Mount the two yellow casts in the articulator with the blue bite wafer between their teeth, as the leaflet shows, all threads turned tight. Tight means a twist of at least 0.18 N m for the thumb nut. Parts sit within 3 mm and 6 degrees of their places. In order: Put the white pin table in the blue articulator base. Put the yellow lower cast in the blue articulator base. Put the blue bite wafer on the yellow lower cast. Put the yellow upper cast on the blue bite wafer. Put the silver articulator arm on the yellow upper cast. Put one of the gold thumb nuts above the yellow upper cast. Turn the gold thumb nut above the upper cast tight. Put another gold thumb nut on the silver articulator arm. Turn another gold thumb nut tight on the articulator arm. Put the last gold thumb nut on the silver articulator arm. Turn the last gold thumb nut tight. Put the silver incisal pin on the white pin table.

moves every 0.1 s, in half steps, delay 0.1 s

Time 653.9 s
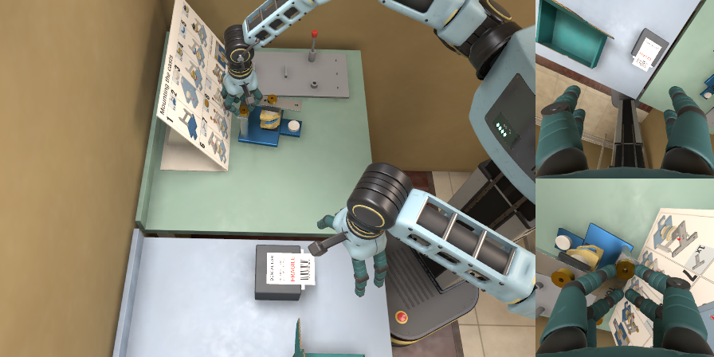C561 R486749442500600500406500466019t519483631i519519631m481506627r481493627e547646446 L538688317500600500456500590111t519566631i519434631m481434631r481566631e607643284

Ri500482493m500496498r500504498
hold
Rt500508497i500486495m500497498r500503498
Rt500503500i500495499m500499500r500501500
R502498499500496500500t500499500i500501500m500501500r500499500
R502498499500490500500t500497500i500503500m500503500r500497500
R501498498500482500500t500495499i500505499m500505500r500495500
R501498498500480500500t500494500i500506500m500512503r500489502
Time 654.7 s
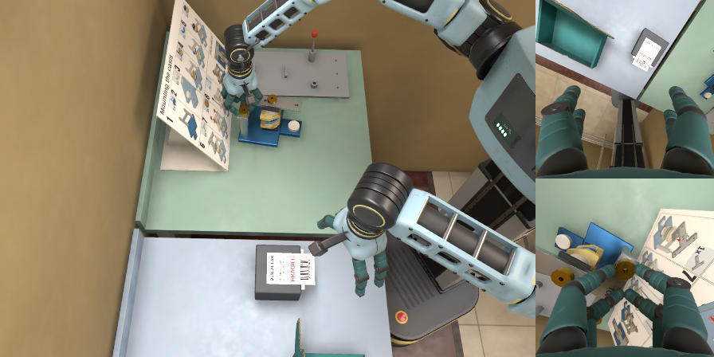C561 R486748442500600500407500464023t518481631i519521631m481507627r481491628e547646446 L539688317500600500456500590111t519566631i519434631m481434631r481566631e607643284

R501498498500480500500t500496500i500504500m500513503r500488503
Ri500501500m500512503r500490503
Ri500499500m500508502r500493502
hold
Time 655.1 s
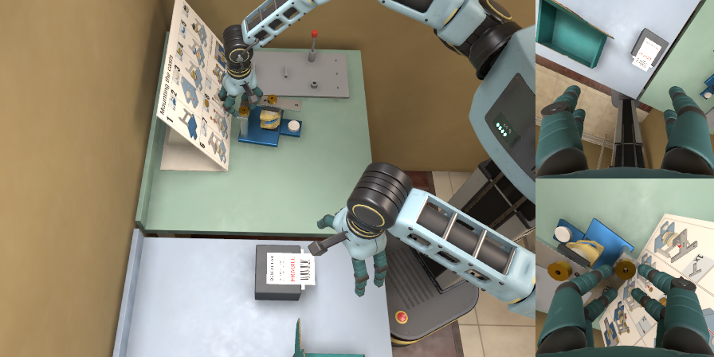C561 R486749441500600500412500453033t518476631i519525631m481520630r481480630e547647447 L538688317500600500456500590111t519566631i519434631m481434631r481566631e607643284

Rm500503501
hold
Rr500499500
hold
Rt500505500i500495500m500495500r500505500
R503496497499502502500t500510500r500505500
R504496499499506502500t500507500i500495500m500495500
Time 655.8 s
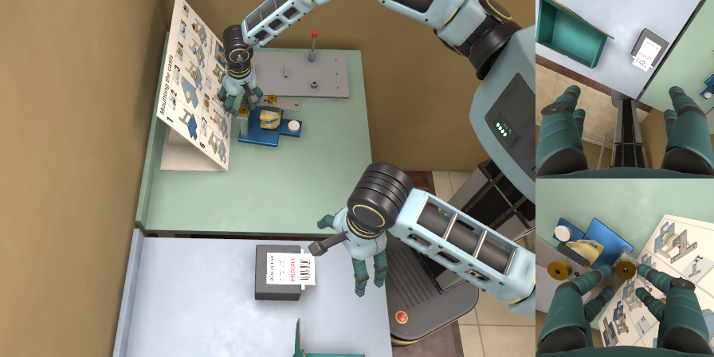C561 R486749441500600500412500453028t518478631i519522631m481522631r481478631e547647447 L539688317500600500456500590111t519566631i519434631m481434631r481566631e607643284

R506496500500516500500i500495500m500495500r500505500
R506498500500524500500t500501500i500498500m500499500r500501500
R506498500500522500500t500505498i500492497m500494498r500506498
R506498500500516500500t500509497i500486495m500488495r500511496
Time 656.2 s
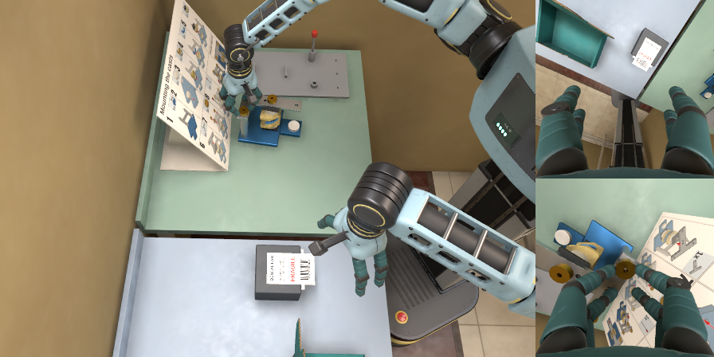C561 R486748441500600500408500460023t518481631i519520632m481517631r481483631e547646446 L539688317500600500456500590111t519566631i519434631m481434631r481566631e607643284

Rt500512496i500483494m500485494r500515494
Ri500484494r500511495
Rt500512496i500483494m500493497r500507497
Rt500510497i500486495m500498499r500502499
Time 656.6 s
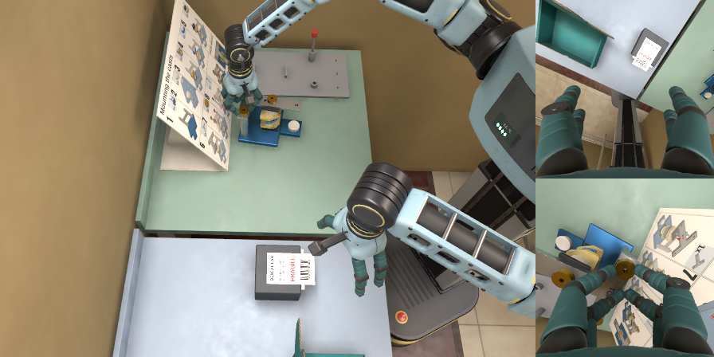C561 R486749442500600500406500466020t518483631i519519631m481506627r481493627e547646446 L538688317500600500456500590111t519566631i519434631m481434631r481566631e607643284

Rt500506498i500491497m500503501r500497501
Rt500505499i500492498m500504502r500496502
hold
Rt500504499i500494498m500502501r500498501
R502498499500498500500t500502499i500498499m500499499r500501499
R502498499500494500500t500499500i500501500m500499499r500501499
R501498498500488500500t500497500i500503500m500501499r500498499
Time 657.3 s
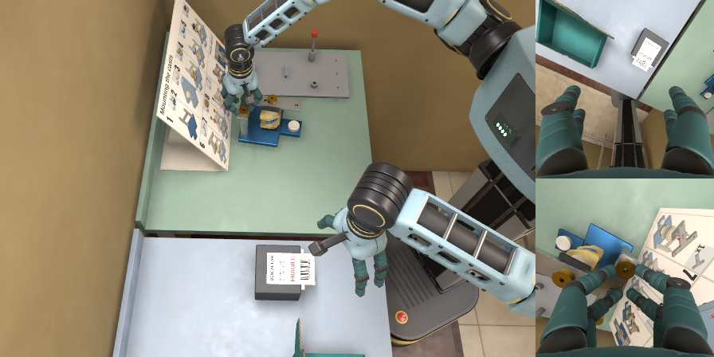C561 R486748442500600500406500466022t518482631i519520631m481509628r481490628e547646446 L539688317500600500456500590111t519566631i519434631m481434631r481566631e607643284

R501498498500484500500t500495500i500505500m500504500r500495500
R501498498500482500500t500494500i500506500m500511502r500490502
R501498498499482502500t500496500i500502500m500512503r500490503e500508506
Rt500499500m500510503r500491503
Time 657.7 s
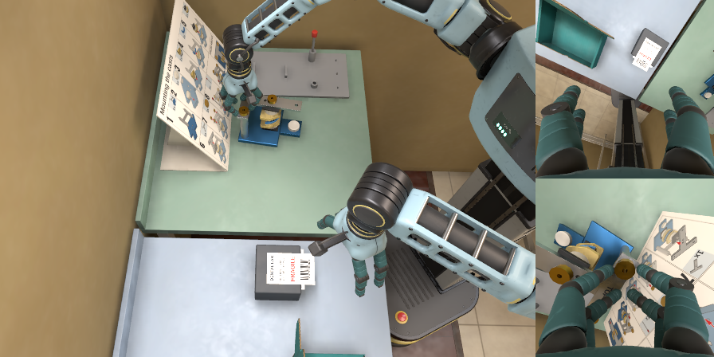C561 R486748441500600500410500457032t518476631i519525631m481514628r481485628e547647447 L538688317500600500456500590111t519566631i519434631m481434631r481566631e607643284

Rm500507502r500494502
R505496497500498500500i500499500r500496501
hold
Rr500498500
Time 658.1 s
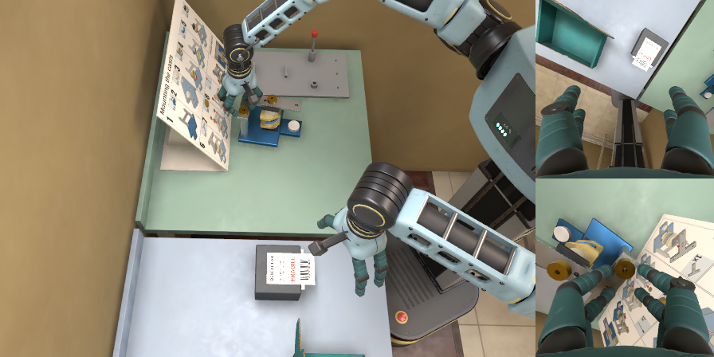C561 R486748441500600500411499454032t518476631i519525631m481522631r481478631e547647447 L539688317500600500456500590111t519566631i519434631m481434631r481566631e607643284

Rm500501500
hold
Rt500505500i500495500m500495500r500504500
R504498499502502501500m500495500
R504498499502508501500t500505500i500495500
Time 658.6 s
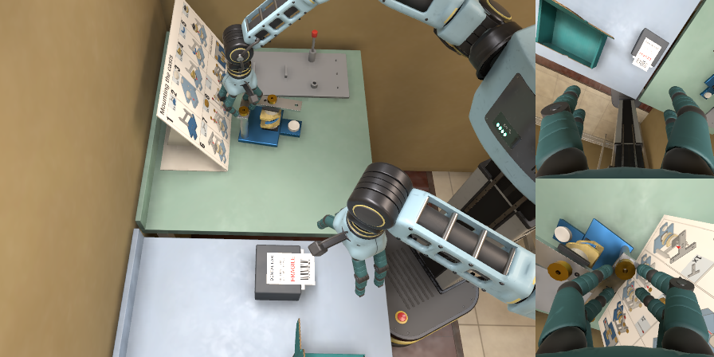C561 R486748441500600500412500453028t518478631i519522631m481522631r481478631e547647447 L539688317500600500456500590111t519566631i519434631m481434631r481566631e607643284

R506498500500516500500t500505500m500495500r500504500
R506498502500524500500t500501500i500500499m500495500r500504500
R506498502500520500500r500504500
Rt500504498i500495498m500498499r500502499
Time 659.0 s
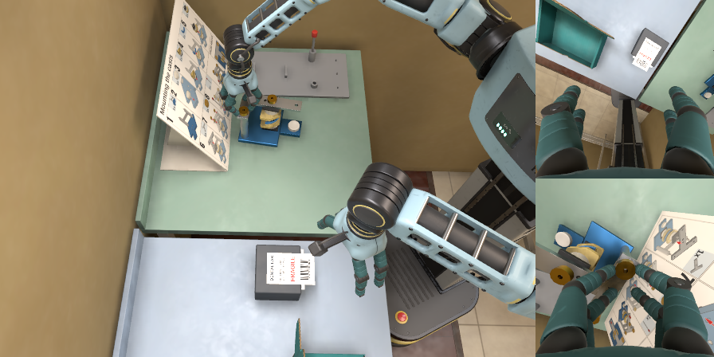C561 R486748441500600500407500462023t518481632i519521631m481516631r481482631e547646447 L539688317500600500456500590111t519566631i519434631m481434631r481566631e607643284

R504498499500504500500t500508497i500488497m500493497r500507497
Rt500512496i500483495m500487495r500513495
Rt500512496i500482494m500487494r500513495
Rm500491496
